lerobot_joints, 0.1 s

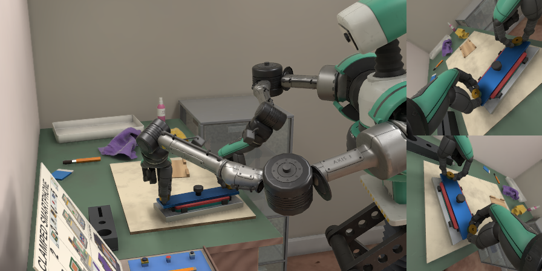R joints 99 35 -96 126 52 -102 113, 436 -69 63, -2 -2 -100, 91 -41 -1, 18, tips 15 29 124, 23 62 126, 6 62 125, -10 43 56, -22 41 51. L joints 79 18 -58 62 90 -77 -51, 604 15 63, -1 -2 -100, -8 100 -2, 18, tips 15 -29 124, 24 -63 125, 6 -63 125, -10 -43 56, -22 -42 51. Torso joints 204. Base. Camera 467 1238 599, 3 -96 -29, -100 -3 0
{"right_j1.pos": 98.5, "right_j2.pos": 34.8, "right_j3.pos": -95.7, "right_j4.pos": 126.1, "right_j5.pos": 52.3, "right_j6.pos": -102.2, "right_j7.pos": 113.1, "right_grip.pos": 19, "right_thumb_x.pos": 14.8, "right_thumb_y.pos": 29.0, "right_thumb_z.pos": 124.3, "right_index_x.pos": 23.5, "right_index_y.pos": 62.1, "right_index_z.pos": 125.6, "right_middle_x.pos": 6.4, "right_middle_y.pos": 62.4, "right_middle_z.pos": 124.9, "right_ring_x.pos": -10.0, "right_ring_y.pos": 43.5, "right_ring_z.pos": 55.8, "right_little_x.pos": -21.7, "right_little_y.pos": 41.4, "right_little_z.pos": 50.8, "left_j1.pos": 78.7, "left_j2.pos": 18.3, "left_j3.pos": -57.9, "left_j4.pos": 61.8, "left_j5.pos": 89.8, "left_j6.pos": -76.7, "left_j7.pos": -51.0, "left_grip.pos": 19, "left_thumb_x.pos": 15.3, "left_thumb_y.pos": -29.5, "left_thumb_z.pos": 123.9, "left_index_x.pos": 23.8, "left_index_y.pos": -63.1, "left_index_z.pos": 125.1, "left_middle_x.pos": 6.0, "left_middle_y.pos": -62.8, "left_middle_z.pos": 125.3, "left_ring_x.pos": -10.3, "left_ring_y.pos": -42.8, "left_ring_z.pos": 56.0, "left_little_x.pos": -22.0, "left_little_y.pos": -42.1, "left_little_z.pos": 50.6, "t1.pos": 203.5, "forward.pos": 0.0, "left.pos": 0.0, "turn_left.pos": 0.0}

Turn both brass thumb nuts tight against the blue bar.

{"right_j1.pos": 98.6, "right_j2.pos": 35.5, "right_j3.pos": -95.5, "right_j4.pos": 126.3, "right_j5.pos": 52.5, "right_j6.pos": -101.1, "right_j7.pos": 111.9, "right_grip.pos": 3, "right_thumb_x.pos": 17.8, "right_thumb_y.pos": 45.0, "right_thumb_z.pos": 120.3, "right_index_x.pos": 22.5, "right_index_y.pos": 54.1, "right_index_z.pos": 123.6, "right_middle_x.pos": 6.4, "right_middle_y.pos": 57.4, "right_middle_z.pos": 122.9, "right_ring_x.pos": -10.3, "right_ring_y.pos": 42.9, "right_ring_z.pos": 56.0, "right_little_x.pos": -21.0, "right_little_y.pos": 40.6, "right_little_z.pos": 51.5, "left_j1.pos": 78.4, "left_j2.pos": 19.0, "left_j3.pos": -58.2, "left_j4.pos": 63.4, "left_j5.pos": 89.0, "left_j6.pos": -75.9, "left_j7.pos": -49.3, "left_grip.pos": 4, "left_thumb_x.pos": 16.3, "left_thumb_y.pos": -43.5, "left_thumb_z.pos": 119.9, "left_index_x.pos": 22.7, "left_index_y.pos": -57.1, "left_index_z.pos": 123.0, "left_middle_x.pos": 6.0, "left_middle_y.pos": -56.8, "left_middle_z.pos": 122.3, "left_ring_x.pos": -10.4, "left_ring_y.pos": -43.1, "left_ring_z.pos": 55.9, "left_little_x.pos": -21.4, "left_little_y.pos": -41.7, "left_little_z.pos": 50.9, "t1.pos": 203.6, "forward.pos": 0.1, "left.pos": 0.0, "turn_left.pos": 0.0}
